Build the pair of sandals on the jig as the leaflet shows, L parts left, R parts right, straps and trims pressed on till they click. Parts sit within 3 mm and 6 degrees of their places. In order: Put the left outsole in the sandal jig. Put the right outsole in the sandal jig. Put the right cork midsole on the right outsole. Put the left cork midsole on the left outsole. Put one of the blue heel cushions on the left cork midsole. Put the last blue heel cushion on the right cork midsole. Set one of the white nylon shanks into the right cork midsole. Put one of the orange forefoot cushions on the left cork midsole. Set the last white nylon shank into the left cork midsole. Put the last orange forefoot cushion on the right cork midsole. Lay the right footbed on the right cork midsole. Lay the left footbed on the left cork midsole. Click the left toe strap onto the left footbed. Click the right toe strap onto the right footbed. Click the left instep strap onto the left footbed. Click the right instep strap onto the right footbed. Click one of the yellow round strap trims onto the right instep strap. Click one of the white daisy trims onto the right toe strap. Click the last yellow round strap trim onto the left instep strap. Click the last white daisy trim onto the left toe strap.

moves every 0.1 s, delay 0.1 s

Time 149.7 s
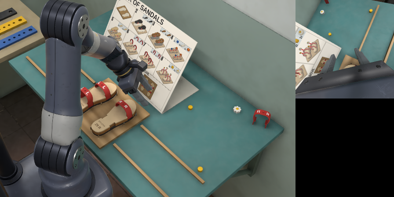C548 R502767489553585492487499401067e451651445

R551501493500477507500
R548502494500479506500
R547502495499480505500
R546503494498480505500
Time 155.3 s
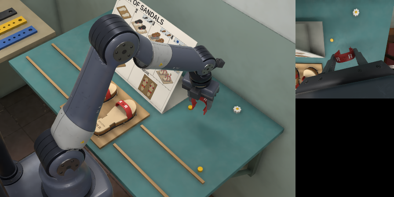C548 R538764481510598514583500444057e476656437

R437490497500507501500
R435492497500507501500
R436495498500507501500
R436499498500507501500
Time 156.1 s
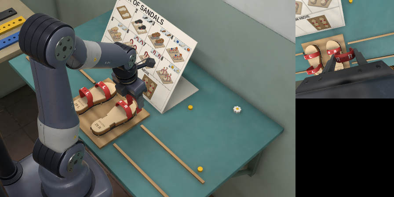C548 R479763480513598512569499428057e442645422

R453530499500504501500
R472525500500502501500
R488517500
R497508500
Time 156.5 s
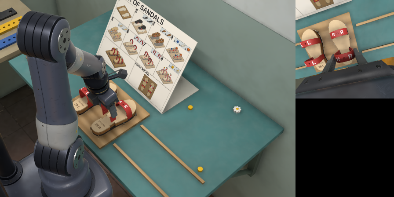C548 R463774479513599511565500424057e442646429

hold
hold
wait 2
R501500500
R502501499
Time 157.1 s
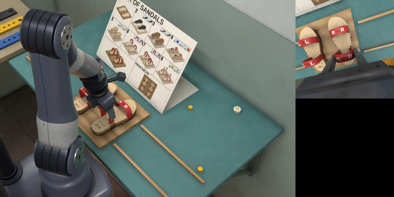C548 R463775479512599511565500424057e442646430

hold
hold
hold
R500501499
R500502499
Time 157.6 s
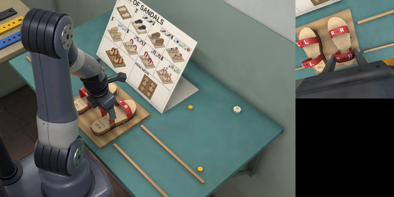C548 R463776479512599511565500424057e443646430

R501503499
R501503499
R500503499
R500503499
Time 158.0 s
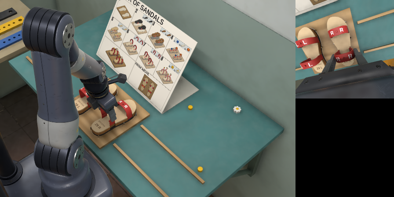C548 R463777479512599511565500424057e443647432

R500504500
R501504500
hold
hold
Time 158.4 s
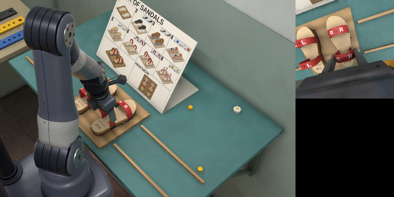C548 R463778479512599511566501424057e444647433

R500501500500501499500
R500499500
hold
R500500500
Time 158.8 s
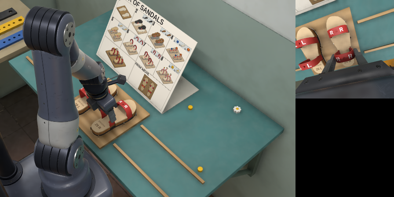C548 R463778479513598511565500424057e443647433

hold
hold
R500500499
R500501499
hold
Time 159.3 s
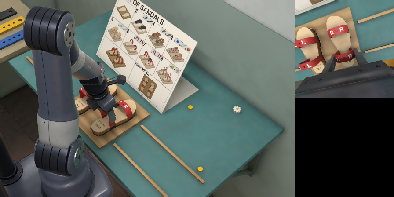C548 R463778479513598511565500424057e443647433

hold
hold
R501503500
R501507500
R500509499
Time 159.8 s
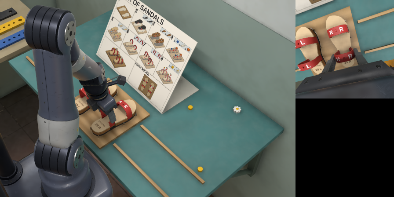C548 R463779479513598511565500424057e444647434

R500508499
R500507500
R500509500
hold
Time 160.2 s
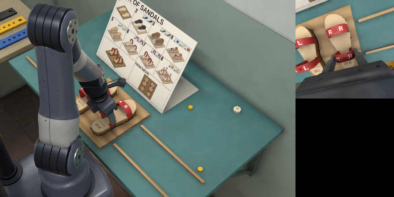C548 R463781479514598511565500424057e445648437

hold
R500504499
R500500500
R500499500
hold
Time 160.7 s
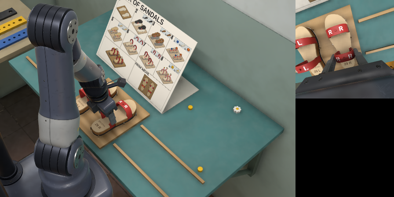C548 R463781479514598512565500424057e445648437

hold
hold
R500500499500499500510
R500500499500499500509
hold
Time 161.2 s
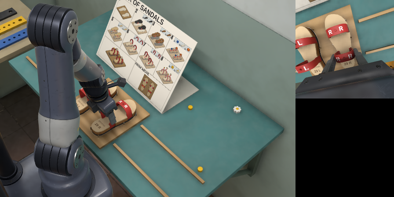C548 R463781479514598512565500424062e445648437

hold
hold
hold
R501480500
R503460498
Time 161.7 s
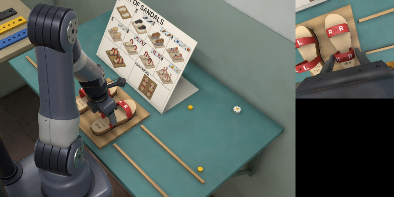C548 R463781479513598511565500424066e445648437

R517453490499500501500
R533457481498500502461
R546469474498500502500
R552485470498500502500
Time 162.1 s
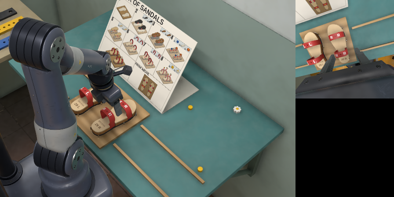C548 R472762474511599510566500424060e438645414

R555500468497501502500
R555510468497501502500
R554519468497500502500
R552523469497500502500
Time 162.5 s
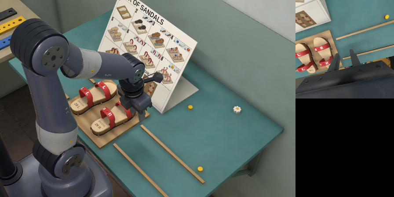C548 R492762462508599508565501424029e443645418

R553527469496500502500
R551530470497500502500
R550532470497500502500
R549532471497500502500
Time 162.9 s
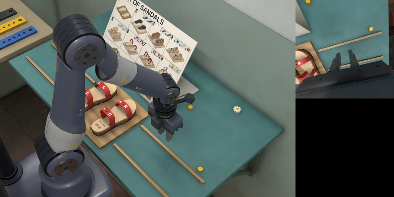C548 R516774448503600504565501424027e469651425

R549532471497500501500
R546530473498500501500
R534522479
R522513486499500500500
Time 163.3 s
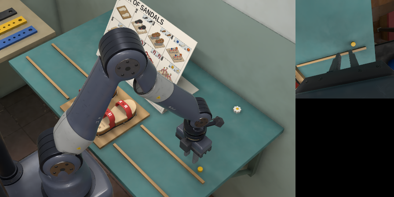C548 R534785438500600501565501424027e486659425

R509505494
hold
R500500499
hold
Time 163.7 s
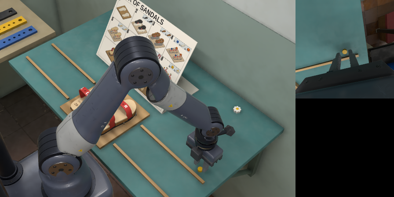C548 R540789435499600500565501424027e491663424

R500501500
R499506500499500500500
R499511499
R499512499
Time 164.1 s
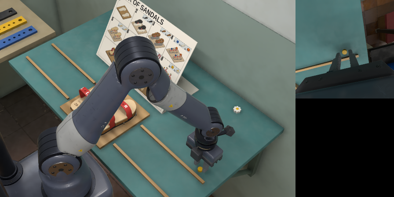C548 R540790434500600500565500424027e492663424

R499510500
R500505500
R500501500
hold
